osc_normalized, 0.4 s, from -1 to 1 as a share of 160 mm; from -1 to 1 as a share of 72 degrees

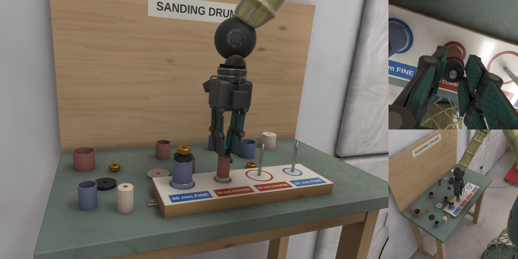R 592 -237 976, 0 1 -100, -40 -92 0, 24. Camera 198 245 1180, 69 -67 -27, -68 -73 5

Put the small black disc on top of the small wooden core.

[0.002, -0.001, -0.035, 0.000, 0.000, 0.000, 0.71]
